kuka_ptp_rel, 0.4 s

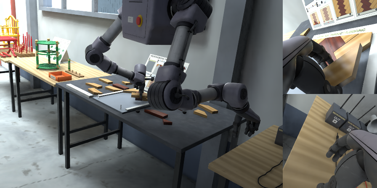R joints -37 21 129 7 -54 16, 292 -331 145, 0 0 -100, 100 0 0, 56, tips 15 11 124, 24 82 125, 5 82 125, -11 40 66, -27 38 59. L joints -40 20 108 -29 -58 89, 220 457 74, 3 7 -100, -49 -87 -8, 44, tips 16 -17 124, 23 -76 125, 5 -76 125, -12 -43 56, -28 -40 51. Torso joints 610. Base. Camera -580 -1014 613, 46 84 -30, 89 -46 7

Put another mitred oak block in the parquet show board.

R: GRIP(56.2)
L: PTP_REL {A1 1.90, A2 -1.46, A3 -5.21, A4 -1.73, A5 3.81, A6 1.27}
L: GRIP(29.3)
